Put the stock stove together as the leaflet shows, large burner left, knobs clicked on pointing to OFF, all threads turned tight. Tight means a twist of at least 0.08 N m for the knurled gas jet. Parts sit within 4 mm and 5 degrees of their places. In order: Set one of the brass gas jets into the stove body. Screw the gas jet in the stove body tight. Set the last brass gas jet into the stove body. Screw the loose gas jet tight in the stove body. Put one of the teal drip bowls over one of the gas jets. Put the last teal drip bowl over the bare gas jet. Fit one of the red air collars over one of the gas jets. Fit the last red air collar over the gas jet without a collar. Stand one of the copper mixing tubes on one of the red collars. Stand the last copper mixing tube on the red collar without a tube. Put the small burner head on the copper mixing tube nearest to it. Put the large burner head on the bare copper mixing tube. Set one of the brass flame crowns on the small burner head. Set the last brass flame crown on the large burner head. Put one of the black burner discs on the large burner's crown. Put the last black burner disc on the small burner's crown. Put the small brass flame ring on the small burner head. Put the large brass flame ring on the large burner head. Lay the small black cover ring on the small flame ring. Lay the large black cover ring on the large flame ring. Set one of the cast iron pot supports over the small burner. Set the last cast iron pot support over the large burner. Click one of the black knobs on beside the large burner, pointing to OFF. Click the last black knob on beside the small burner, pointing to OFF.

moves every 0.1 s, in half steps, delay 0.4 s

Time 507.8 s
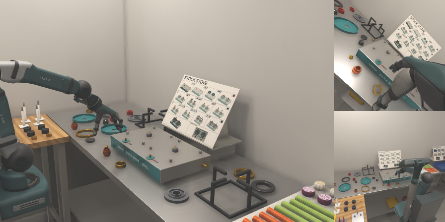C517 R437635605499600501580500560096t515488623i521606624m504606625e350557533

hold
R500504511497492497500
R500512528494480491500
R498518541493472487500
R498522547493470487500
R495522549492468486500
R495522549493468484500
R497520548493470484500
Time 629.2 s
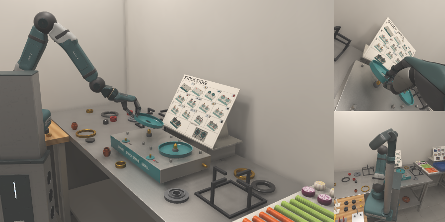C517 R464634652532595504594468509000t515540623i523555625m507555626e370522639

R501510496
R501524496500500497500
R501530499
R499530499
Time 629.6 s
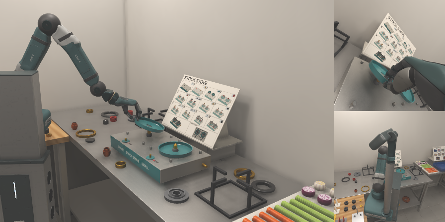C517 R464636651532595503594468509000t515540623i523555625m507555626e371522639

R497528500
R497526500
R497522500
R496520499
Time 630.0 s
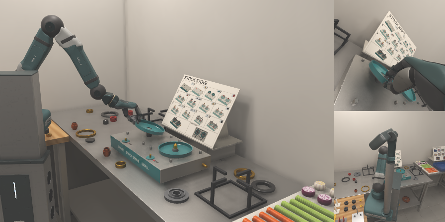C517 R464641651533594503594467509000t515540623i523555625m507555626e377525639

R496514499
R494510500i499493497
R494512500
R496514499500500500500
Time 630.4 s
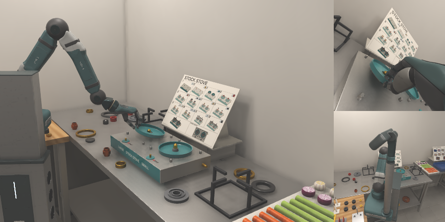C517 R464647651533594503594467509000t515540623i523554625m507555626e381528639

R499514499
R500512500
R501512501
R503512500
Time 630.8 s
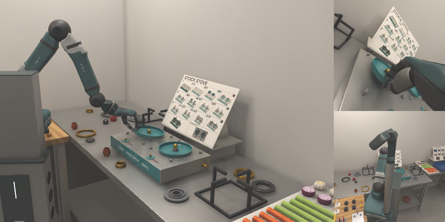C517 R463650651533594503594467509000t515540623i523554625m507555625e383529639

R500512500i499495498m498490494
R497510500
R497506500
R499502499
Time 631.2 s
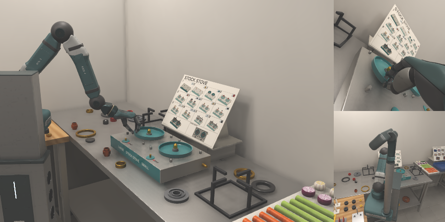C517 R463653651533594503594467509000t515539623i523553625m507554625e386531640

hold
hold
hold
hold
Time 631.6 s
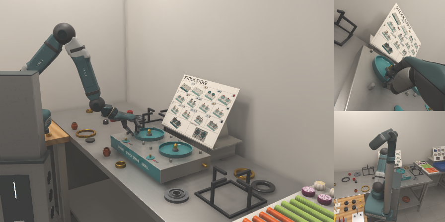C517 R463655651533594503594467509000t515539623i523553624m505554625e387532640

hold
R500498497
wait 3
R499498499t501507498i500498500m500495498
R499496499t501500500i500500501m500499500
